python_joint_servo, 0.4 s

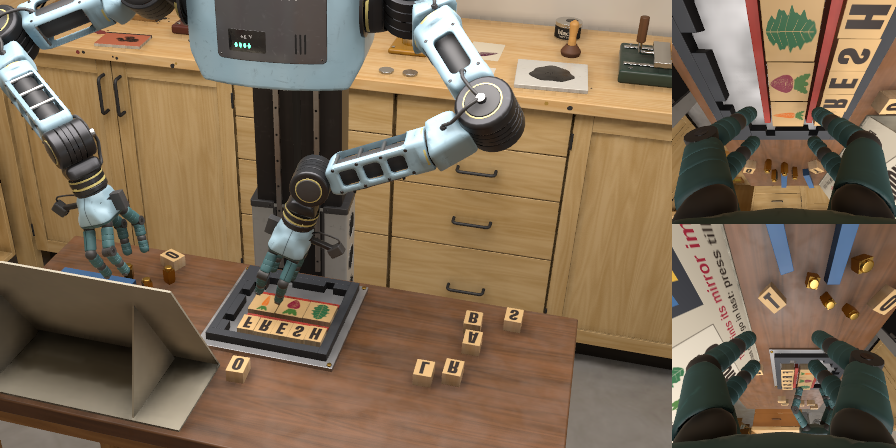R joints 32 72 -63 122 -107 59 50, 358 -212 131, 4 33 -94, -100 9 -1, 57, tips 19 -37 131, 19 37 131, -19 36 131, -19 -36 131. L joints 67 39 -113 117 -124 50 84, 301 43 78, -2 -31 -95, 100 -9 1, 56, tips 19 37 131, 19 -36 131, -19 -36 131, -19 36 131. Torso joints 910. Base. Camera 1584 391 991, -84 -16 -51, -19 98 0
right.servo_j([0.561, 1.251, -1.091, 2.121, -1.864, 1.034, 0.865])
right.gripper.move(0.057)
right.move_thumb(0.019, -0.037, 0.131)
right.move_index(0.019, 0.037, 0.131)
right.move_middle(-0.019, 0.036, 0.131)
right.move_ring(-0.019, -0.036, 0.131)
left.servo_j([1.173, 0.673, -1.973, 2.048, -2.168, 0.870, 1.461])
left.gripper.move(0.056)
left.move_thumb(0.019, 0.037, 0.131)
left.move_index(0.019, -0.036, 0.131)
left.move_middle(-0.019, -0.036, 0.131)
left.move_ring(-0.019, 0.036, 0.131)
torso.move(0.910)
base.move(0.000, 0.000, 0.000)

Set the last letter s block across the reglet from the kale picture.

right.move_thumb(0.019, -0.036, 0.131)
right.move_index(0.019, 0.036, 0.131)
left.servo_j([1.266, 1.169, -2.086, 2.230, -2.053, 0.765, 1.064])
left.gripper.move(0.057)
left.move_index(0.019, -0.037, 0.131)
left.move_middle(-0.019, -0.035, 0.131)
left.move_ring(-0.019, 0.035, 0.131)
